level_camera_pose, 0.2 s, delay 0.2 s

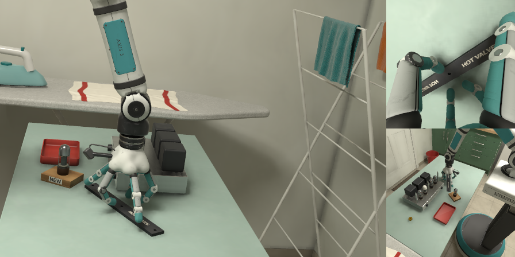R -90 584 1269, -1 100 0, 75 0 66, 49, tips 0 -33 134, 113 -37 129, 19 27 134, -19 27 134, -113 -36 129. Camera 603, 4 28 96, 99 -14 0
R477646567499600500575500566049t500500500i500500500m500500500r500500500l500500500

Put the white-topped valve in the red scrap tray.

R478640567499600500575501566050i499500501r500501500l500500501
